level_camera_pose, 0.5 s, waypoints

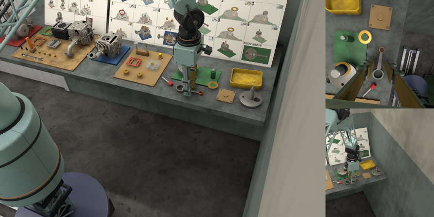R 50 878 928, 0 100 0, -38 0 -92, 41. Camera 906, -5 73 68, 100 7 0
R513720482500600500462500408041

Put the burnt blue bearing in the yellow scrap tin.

R515700492
